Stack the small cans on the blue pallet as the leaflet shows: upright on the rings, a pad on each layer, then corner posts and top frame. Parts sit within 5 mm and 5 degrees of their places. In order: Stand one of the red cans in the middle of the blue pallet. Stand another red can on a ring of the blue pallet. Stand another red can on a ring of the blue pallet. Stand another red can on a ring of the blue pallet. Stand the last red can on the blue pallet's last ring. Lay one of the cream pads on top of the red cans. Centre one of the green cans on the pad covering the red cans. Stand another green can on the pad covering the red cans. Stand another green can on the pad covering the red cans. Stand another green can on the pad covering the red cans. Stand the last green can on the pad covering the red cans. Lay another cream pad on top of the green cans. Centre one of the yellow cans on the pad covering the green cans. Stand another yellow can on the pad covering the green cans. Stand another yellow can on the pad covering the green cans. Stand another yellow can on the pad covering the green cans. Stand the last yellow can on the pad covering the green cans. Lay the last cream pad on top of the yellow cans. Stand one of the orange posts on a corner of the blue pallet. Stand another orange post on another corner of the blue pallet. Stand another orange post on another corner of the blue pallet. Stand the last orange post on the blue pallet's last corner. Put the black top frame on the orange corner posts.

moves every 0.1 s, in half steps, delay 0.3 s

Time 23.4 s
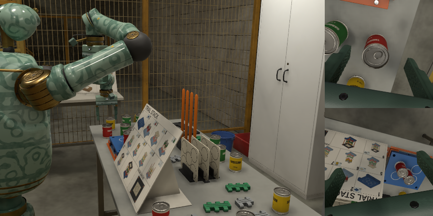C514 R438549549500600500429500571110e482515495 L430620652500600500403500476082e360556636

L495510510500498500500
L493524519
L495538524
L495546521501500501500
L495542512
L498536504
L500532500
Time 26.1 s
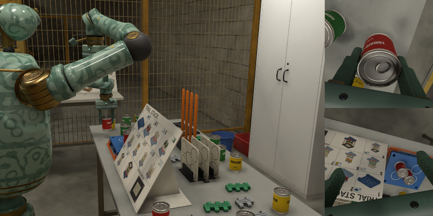C514 R438549549500600500429500571110e482515495 L429624658499600500403500475052e361559635

L556458428500498500500
L559468422500496500500
L559478419
L561480418499498499500
L556486422499496499500
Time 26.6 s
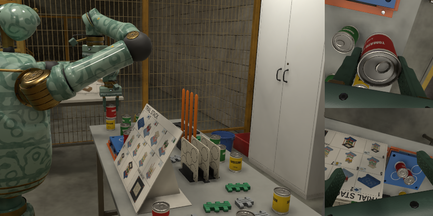C514 R438549549500600499429500571110e482515495 L438606646499600501404500473052e367550632

L549492432
L534498451
L518504473501500499500
L508504488
hold
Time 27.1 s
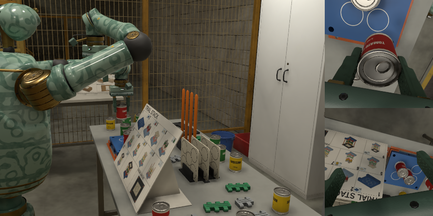C514 R438549549500600499429500571110e482515495 L454602625499600500405499470052e382547620

hold
hold
L499514499
L499530499
L499548499
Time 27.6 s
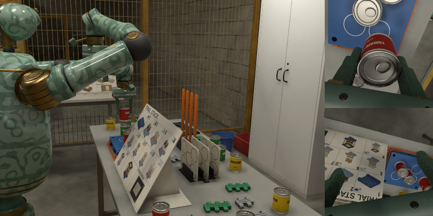C514 R438549549500600500429500571110e482515495 L457603621500600501405500470052e384547618

L499558499
L499556499
L499546499
L500536500
L500532500
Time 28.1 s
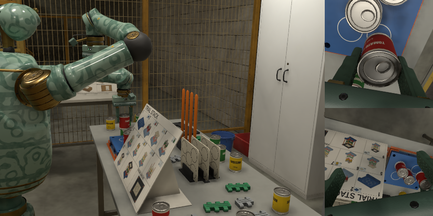C514 R438550549500600500429500571110e482515495 L457615621499600500405499470052e385553617

L499530499
L499528499
L500520500
L499514499
L499506499
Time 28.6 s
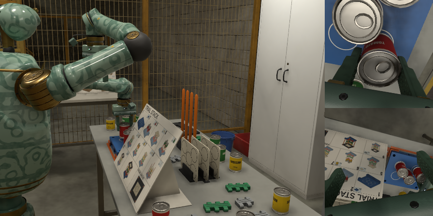C514 R438549549500600500429500571110e482515495 L457625621500600500405500470052e385559616

hold
hold
L500498500
hold
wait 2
L499500499500500500514
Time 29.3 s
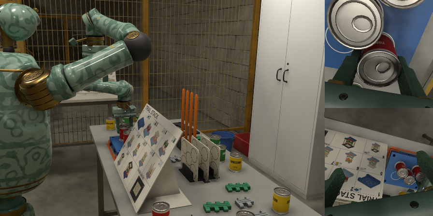C514 R438550549500600500429500571110e482515495 L457628621499600500405500470052e386561615

hold
R499500499500500500472 L500498500
R500500494499500501500 L499484501
R502500485497500503500 L497468500
R506502471495500507500 L497448500
R511506458494502511500 L494430500
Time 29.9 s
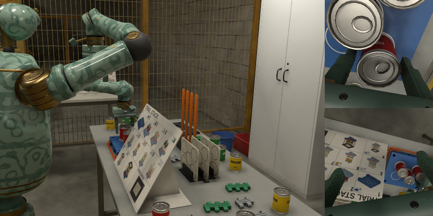C514 R438550549500600500429500571109e482515495 L457628621499600500405500470066e386561614

R517508447491504514500 L474432507500508500500
R520510436486508515500 L448446520500516500500
R520510436486512515500 L426462529499522501500
R522510437488516514500 L412474534499528501500
R520510439489518515500 L405488535499530501500
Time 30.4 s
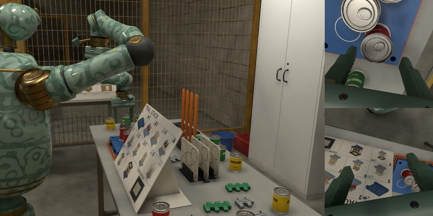C514 R441551539492600494430498572082e484519486 L454613622500600501404500473066e382554620

R518512443491518517500 L403500536499532501500
R515512451495518518500 L409510534500530503500
R513510458499518520500 L416516533500524503500
R512510468505518523500 L435512524499518501500
R508508479511518527500 L455506516499512501500
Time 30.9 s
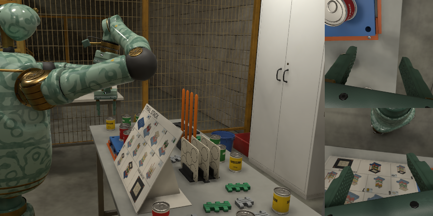C514 R447554523475596487442496582082e486527467 L431608631501600501400501498066e358552637

R508504490520520531500 L477504507
R507500502527522533500 L493502501
R508490515536526534500 L497500500
R513480526543530536500
R524470532548536538500
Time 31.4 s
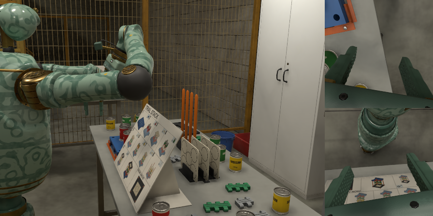C514 R450557515451587502461476589082e482538449 L416610637501600500401501513066e343554642

R538460539552542539500
R557450540555550540500
R578444535556556538500
R601444525553564538500
R623448510548570538500e454518458
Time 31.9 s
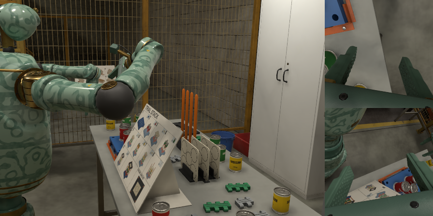C514 R456550523433554551504434575082e471545430 L416610637500600500401500513066e343554642

R642460493541574539500
R657472477536578540500
R665494456529580541500
R669514439522578542500
R662534423515576543500
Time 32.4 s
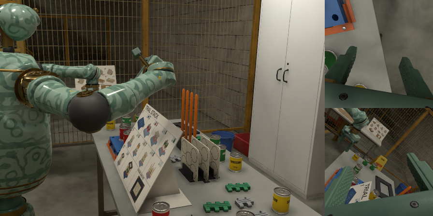C514 R485536528471499596561423518082e459549418 L416610637500600500401500513066e343554642

R656554410510576547500
R645574396505574550500
R633592385502572552500
R615604380499570552500
R598614373496568555500
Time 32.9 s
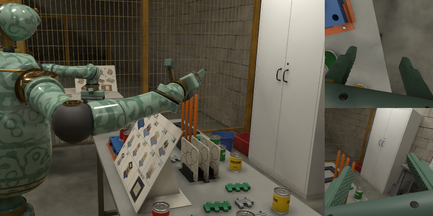C514 R531542511546485588576456452082e452554414 L416610637500600500401500513066e343554642

R577624371494564559500
R556632368491562562500e523470514
R532638374488558565500e529480520
R510640383488552570500e541484530
R488632400491542570500e542492532
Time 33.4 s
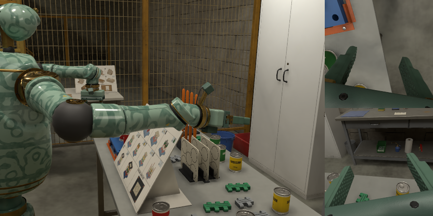C514 R562572477588524542546488412082e453551414 L416610637500600500401500513066e343554642

R473616422494532568500
R469590447498522558500
R469568469503516548500
R477544483505510533500
R486524494503506519500
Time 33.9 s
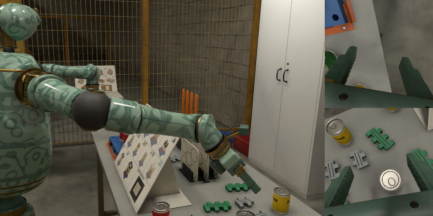C514 R564608446564577502508496400082e463548421 L416610637500600500401500513066e343554642

R493510498501502510500
R497502500
hold
hold
R510508505
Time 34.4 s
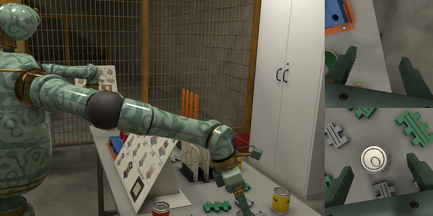C514 R559620442541591500500500400082e468549427 L416610637500600500401500513066e343554642

R518520511
R521532514
R518538511
R511538506
R503534500
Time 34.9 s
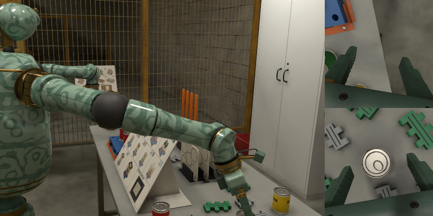C514 R561623443540592500500500400082e471550430 L416610637500600500401500513066e343554642

R499530499
R499528501
R499522499
R499514499
R500506500
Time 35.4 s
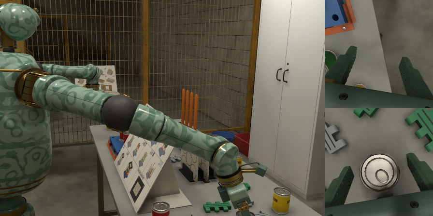C514 R564633444540591500500500400082e475553435 L416610637500600500401500513066e343554642

hold
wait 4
R497498500
hold
hold
R500498500
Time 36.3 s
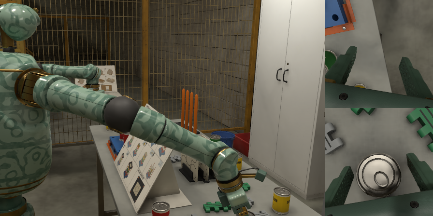C514 R564636444541591500500500400082e476555437 L416610637500600500401500513066e343554642

hold
R500500500500500500460
R499500499500500500460
R499498499500500500473
hold
R500488500
R500470500
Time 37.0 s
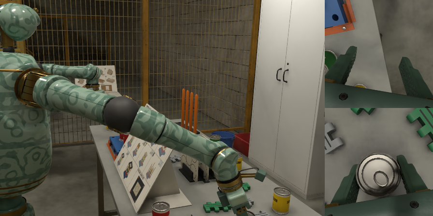C514 R564636444541591500500500400053e476555437 L416610637500600500401500513066e343554642

R499444501
R499418501
R499402501
R500398506
R498400521
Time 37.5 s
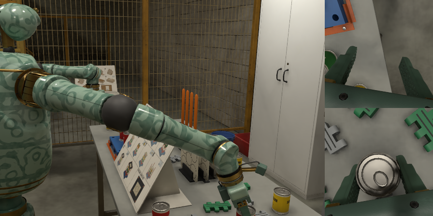C514 R564630444541591500500500400053e474553434 L416610637500600500401500513066e343554642

R496410544
R494422565
R492434580499500499500
R488446591499496499500
R485454597500490500500
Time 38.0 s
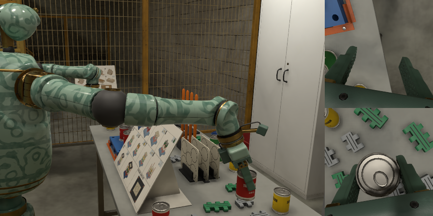C514 R563603449541591500500500400053e471548429 L416610636500600500401500513066e343554642

R482462600503484500500
R479468599501482501500
R477472599500484500500e521492529
R475476601500482500500e521488532
R471478602500480500500e524492535
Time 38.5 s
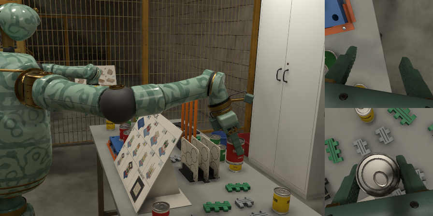C514 R559589474541591503507500400053e475547435 L416610637500600500401500513066e343554642

R469480600500480500500e521492535
R469482600500480500500
R467482597501480501500
R462486599501480501500
R462488599500478500500
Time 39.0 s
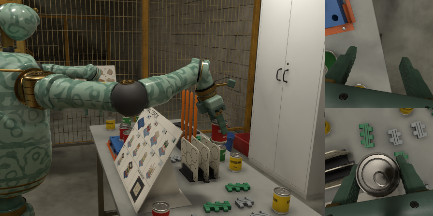C514 R551583502540591509524499403053e481545444 L416610636500600500401500513066e343554642

R460490598501478499500
R457490596501480499500
R456490594500480500500
R456490594500478500500
R454492595501480501500e510488561
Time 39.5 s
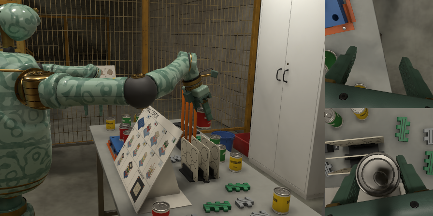C514 R541579530537591517543500410053e486543458 L416610637500600500401500513066e343554642

R451494595501480501500e507488564
R449496592501480499500e504492561
R447498591501482499500
R446498589500484500500
R445500588500484500500
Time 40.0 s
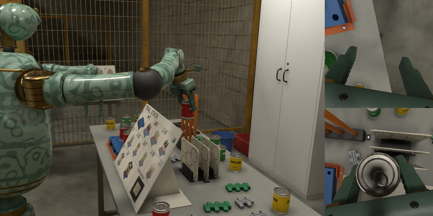C514 R528578556532592524560500420053e490541475 L416610637500600500401500513066e343554642

R443500589501486499500
R442502588503490500500
R441504583501494501500
R439506582500496500500
R436508582e471492575
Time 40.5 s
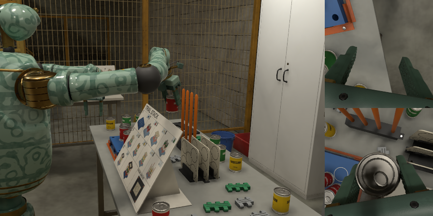C514 R513578582529591529572499430053e488540495 L416610637500600500401500513066e343554642

R435512580501500499500
R435516577
R435522575
R435530572
R436540566
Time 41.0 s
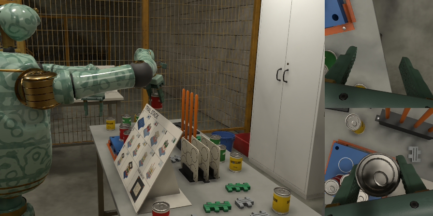C514 R496581605527592529574500433053e481539517 L416610637500600500401500513066e343554642

R443550557
R454562542
R472562525
R488548511501500499500
R497528500
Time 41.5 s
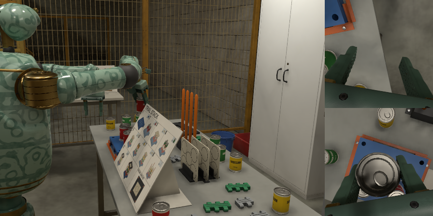C514 R478592624527592529574500433053e468545536 L416610637500600500401500513066e343554642

hold
R500500497
hold
hold
R497510503
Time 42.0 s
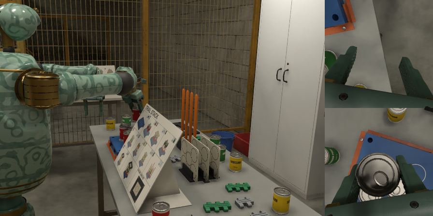C514 R474603628528591530574500433052e464551539 L416610637500600500401500513066e343554642

R497526506
R497544506e490518509
R498554504e491522505
R500550500
R500540497
R497536497
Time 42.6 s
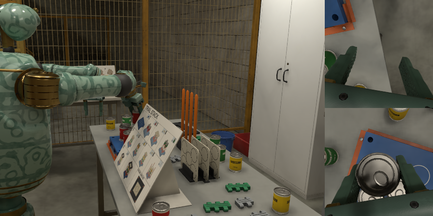C514 R474609629528591530574500433052e462554541 L416610637500600500401500513066e343554642

R499530499
R499528499
R500526500
R499520499
R499512499
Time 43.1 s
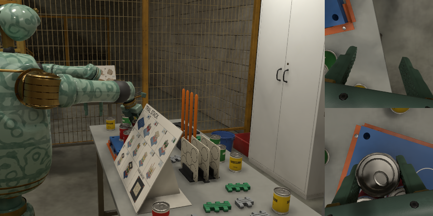C514 R474621629528591530574500433052e460560541 L416610637500600500401500513066e343554642

R499504499
R499502499
hold
hold
R500498500
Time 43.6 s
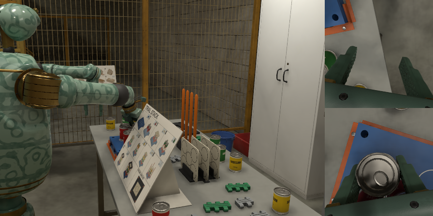C514 R474626629528591530574500433052e459563542 L416610637500600500401500513066e343554642

hold
hold
hold
R499500499501500499514
hold
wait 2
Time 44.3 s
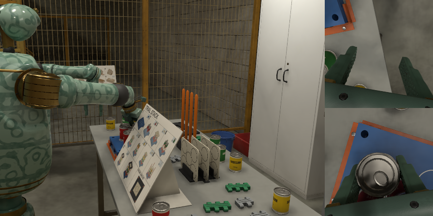C514 R474626630528591530574500433053e459563542 L416610637500600500401500513066e343554642

R500492500
R500474500
R499450499
R500424497499500501500
R500406494
R504396486
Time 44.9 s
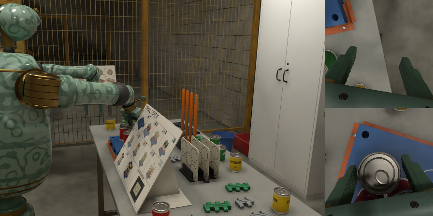C514 R474623630528591530574500433066e460562541 L416610637500600500401500513066e343554642

R507398472e530440476
R512402460
R513406448500500500516
R516414437
R519420429
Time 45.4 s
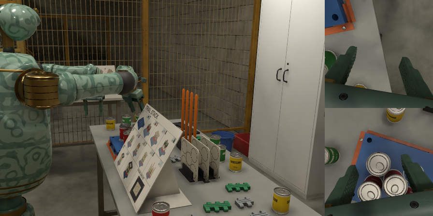C514 R475598626528591530574500433066e466548537 L416610637500600500401500513066e343554642

R519428423
R518434416
R519440410
R520446409
R520450406
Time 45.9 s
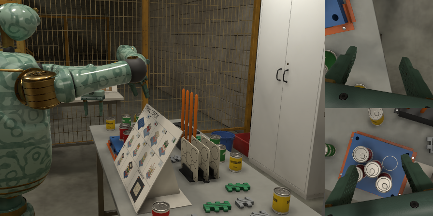C514 R479575609528591531574500433068e478535521 L416610637500600500401500513066e343554642

R520456403
R521462401
R519466396e508480404
R519470396e503490405
R519474396e499500406
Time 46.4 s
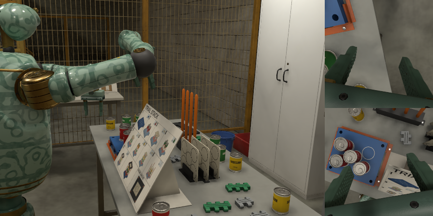C514 R485561584528591531574500433082e486528498 L416610637500600500401500513066e343554642

R518480395
R517484393
R517488393
R517494393497502500500
R517500393
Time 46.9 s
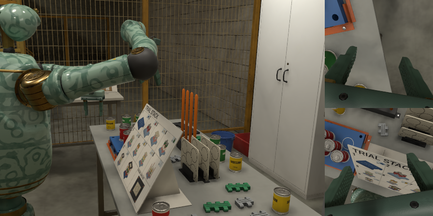C514 R491553555528591531574500433082e487527471 L416610637500600500401500513066e343554642

R515502397499510501500
R515506403500530503500
R513508413501546504500
R511510423504552504500
R510510440503544503500
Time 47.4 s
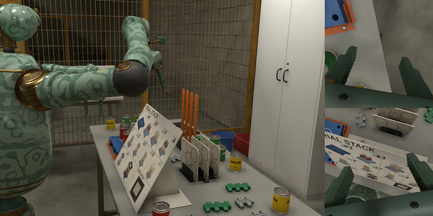C514 R496551526529591530572500430082e480535445 L416610637500600500401500513066e343554642

R506506468500524503500
R500502492
hold
hold
R504506472501522501500
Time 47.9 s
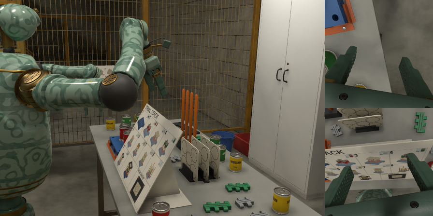C514 R499554508536591521541504409082e475540435 L416610636500600500401500513066e343554642

R507514445503544503500
R506516438504550502500
R504518439503550503500
R504520442504550504500
R504522445504552504500
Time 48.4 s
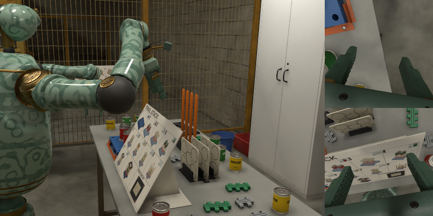C514 R500555502537592515525506403082e473542432 L416610637500600500401500513066e343554642

R506522446503552503500
R504524448503550503500
R501526450504550504500
R500526452504550504500e476500479 Le500498500
R501528453503550503500e473494479
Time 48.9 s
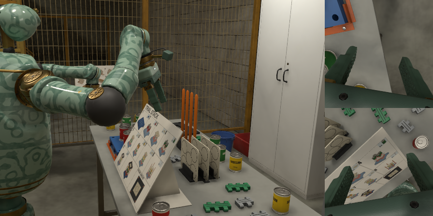C514 R501561487538593500476510403082e468548426 L416610637500600500401500513066e343554642

R499532455503550503500e473492479
R499534457503550503500e473490479
R501534459504550504500e474486480
R499536460504550504500e475480485
R496536463503550503500e478478488
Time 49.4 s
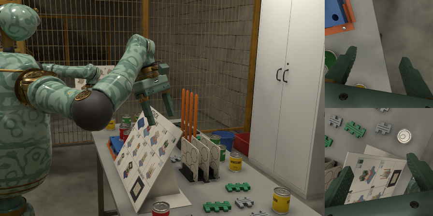C514 R502570473530594487433511426082e461548420 L416610637500600500401500513066e343553642

R496538466503550503500
R499542469506550503500
R497546470506550503500
R496546471503550503500
R496548474503548503500e493502495
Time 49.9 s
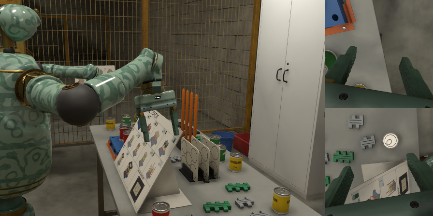C514 R502580463518596478406510467082e454543415 L416610637500600500401500513066e343554642

R497550479506548503500e497510497
R497554481506550503500
R497556484504550502500
R496560487503550503500
R496562490504550504500
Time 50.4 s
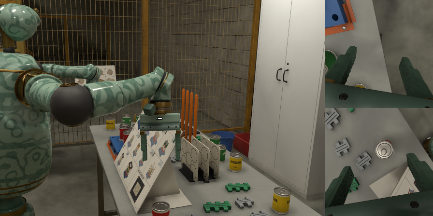C514 R502594456503597477401507516082e452544414 L416610637500600500401500513066e343553642

R496564493506546503500
R496562496504542502500e506510503
R497548497503530500500
R499530501501518499500
R499514501
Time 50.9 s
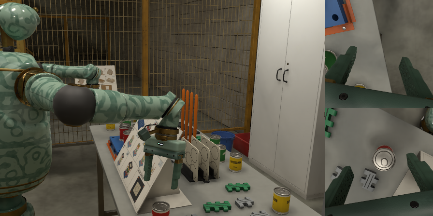C514 R501611452489598483420502560082e453544415 L416610637500600500401500513066e343553642

hold
hold
R500512506
R502528511501500501500
R504538510
